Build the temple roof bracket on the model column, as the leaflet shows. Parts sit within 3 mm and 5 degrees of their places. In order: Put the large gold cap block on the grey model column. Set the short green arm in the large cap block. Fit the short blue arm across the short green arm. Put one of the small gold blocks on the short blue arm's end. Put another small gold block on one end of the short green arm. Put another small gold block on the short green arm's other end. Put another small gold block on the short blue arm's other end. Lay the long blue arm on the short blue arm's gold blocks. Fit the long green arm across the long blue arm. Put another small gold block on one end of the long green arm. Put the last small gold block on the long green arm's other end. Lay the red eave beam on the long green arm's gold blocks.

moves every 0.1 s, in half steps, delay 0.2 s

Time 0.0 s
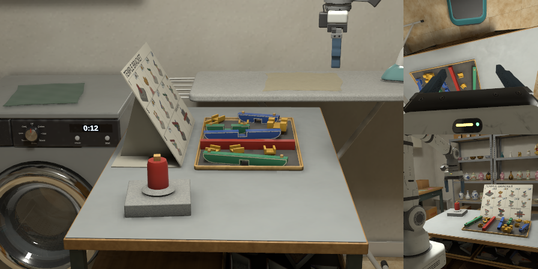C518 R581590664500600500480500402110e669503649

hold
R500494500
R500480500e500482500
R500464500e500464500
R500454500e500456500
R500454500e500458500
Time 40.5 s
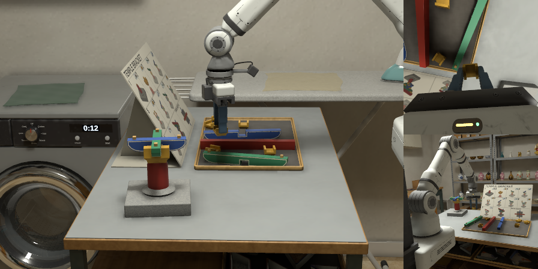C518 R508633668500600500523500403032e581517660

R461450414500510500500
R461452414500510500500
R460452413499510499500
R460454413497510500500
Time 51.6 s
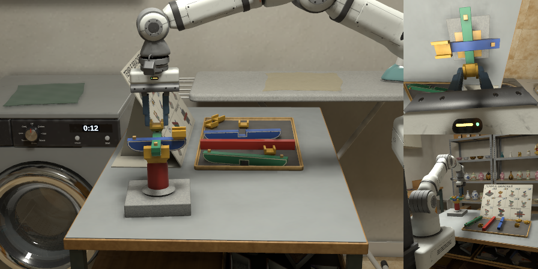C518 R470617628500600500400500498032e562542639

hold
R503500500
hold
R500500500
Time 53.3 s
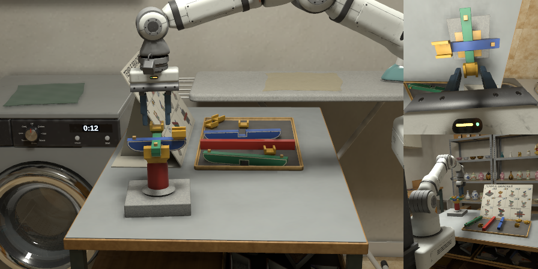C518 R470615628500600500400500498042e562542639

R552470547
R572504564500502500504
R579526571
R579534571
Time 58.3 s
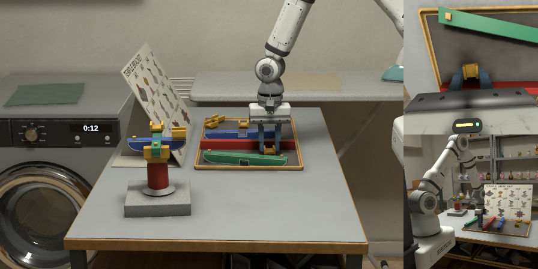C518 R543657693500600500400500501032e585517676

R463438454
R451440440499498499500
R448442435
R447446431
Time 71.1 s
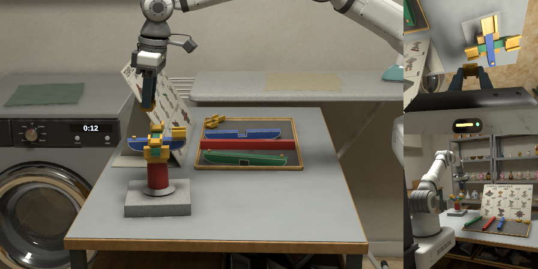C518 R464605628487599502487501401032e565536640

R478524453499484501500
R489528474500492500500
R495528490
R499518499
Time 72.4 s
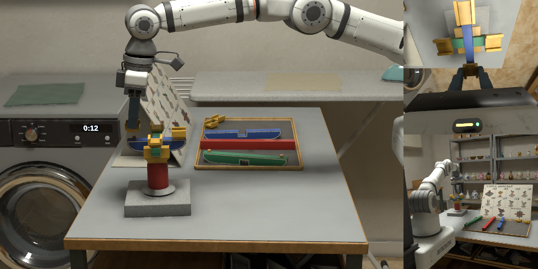C518 R458613615486599499502500400031e558553633

R500516500
R500512500
R500508500
R500504500
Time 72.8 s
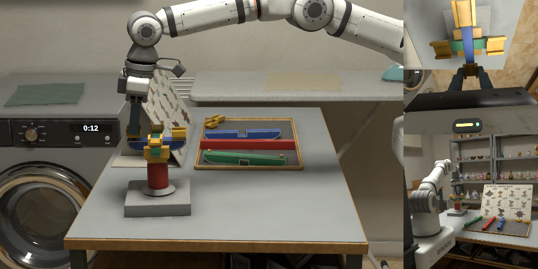C518 R458617615485599500502500400031e558552633

hold
hold
R501500499500500500510
hold
hold
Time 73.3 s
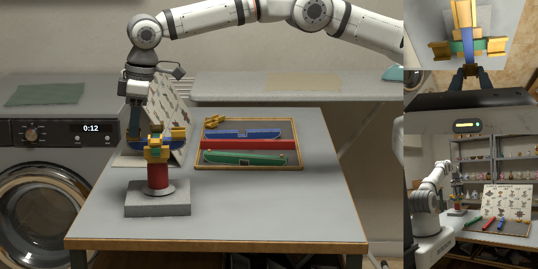C518 R458618615485599500502500400031e558552633

hold
hold
hold
R501474501
R503450505
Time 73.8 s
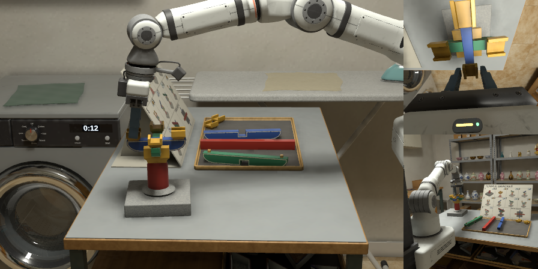C518 R458618615485599500502500400041e558552633

R516436525
R531442549499500499500
R547458574500500497500
R557480589501500496500
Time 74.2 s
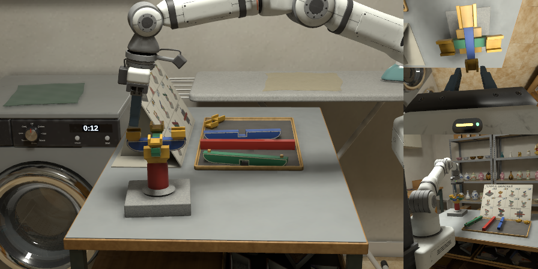C518 R459610617485599500502500400041e560547634

R560498592501500496500
R560506592501500496493
R559510593501500496500
R559514593500500494500
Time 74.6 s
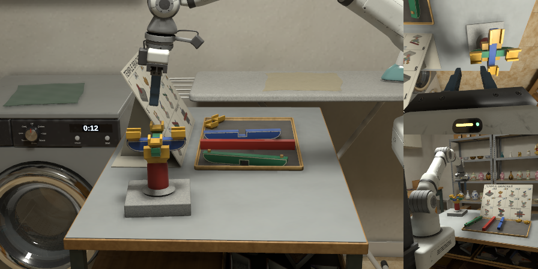C518 R471605635487599500502500400041e570530643

R560518592
R559520590500500497500
R559520590501500496500
R557524592
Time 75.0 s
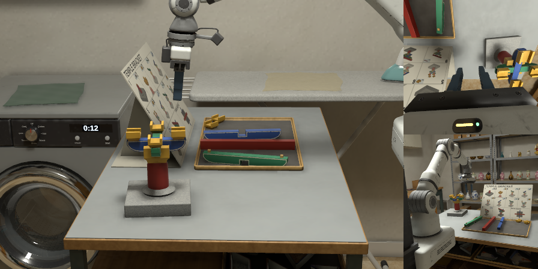C518 R484608654490599499502499400034e578520652

R556526590501500496500
R557528589501500496500
R556530588501500496500
R556532588501500496500
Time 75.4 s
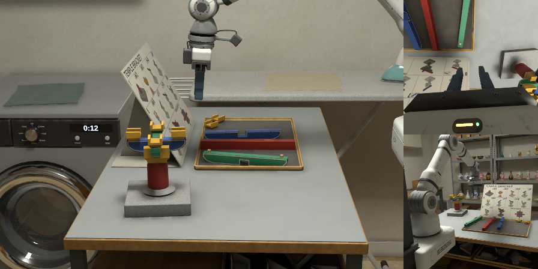C518 R497613674492600499502500400034e584515661

R556534588501502496500
R556536588501502496500
R556538585
R553542585500500497500
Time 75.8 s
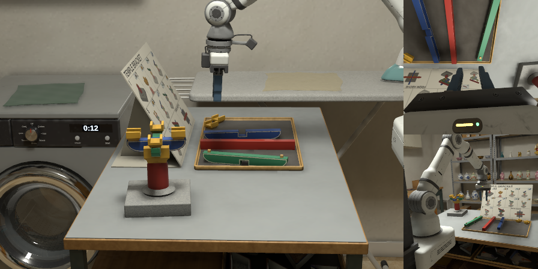C518 R509620693495600500502500400034e588513669

R554546583501500496500
R553550582501500496500
R547552574
R542552564500500497500
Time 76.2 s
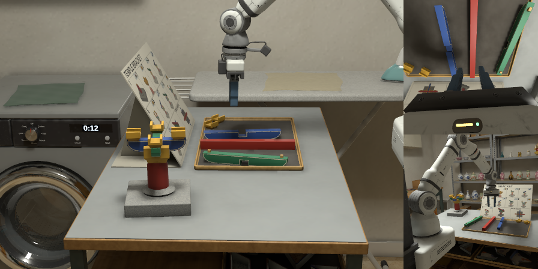C518 R521629712497600500501500400034e589515679

R531552549
R522548533501500499500
R511542518
R506534508
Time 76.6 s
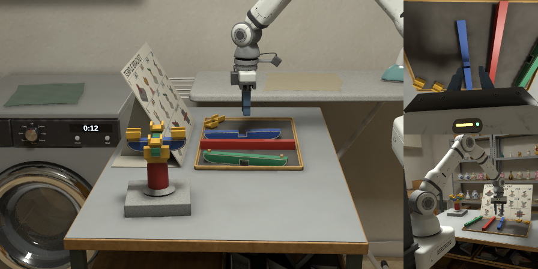C518 R530641725499600499501499400034e589520689

R503518503
hold
hold
hold
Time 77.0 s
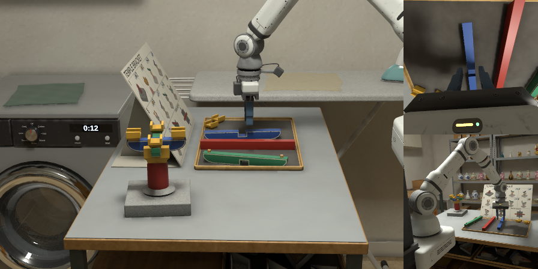C518 R532648728500600500502500400034e587523692

R500516500
R501532499
R501538499500500497500
R501534499
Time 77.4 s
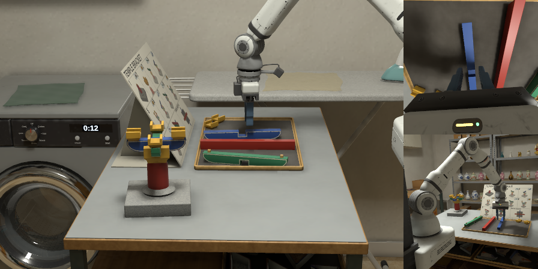C518 R532649728500600500502500400034e586524692

R500524500500500500500
R500514500501500501480
R501508501
R500504500
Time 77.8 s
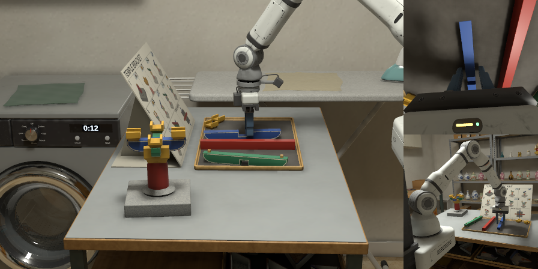C518 R532657728501600500502500400034e583528694

hold
hold
hold
hold
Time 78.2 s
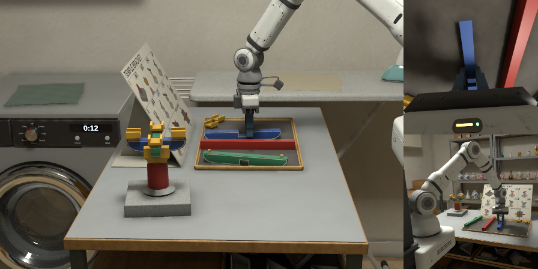C518 R532658728501600500501500400020e583529694

hold
R500474497
R495450490
R487432470
R476428449
R466432430
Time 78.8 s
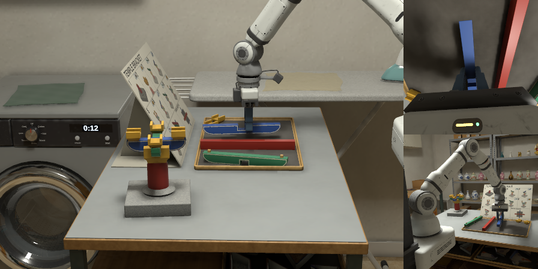C518 R531651726500600501501501400020e584526692

R462438420
R460444416
R458448414
R458450412
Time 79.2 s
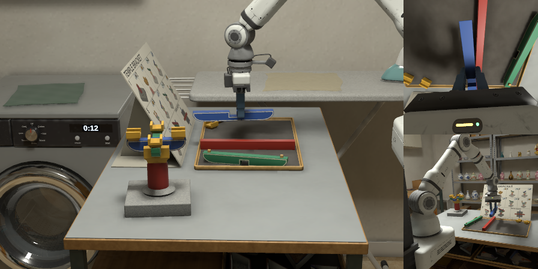C518 R524636711501600501501501400020e587518681

R457454410
R455456409
R455460409
R455460409
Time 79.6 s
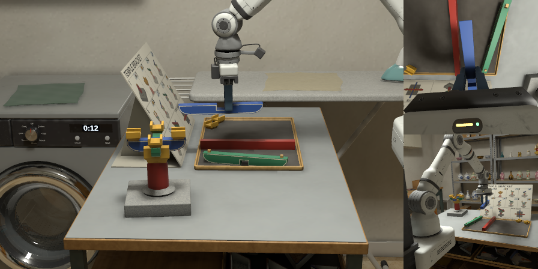C518 R514626692501600501501501400020e587514670

R455462409
R455464406
R455466406
R454466408
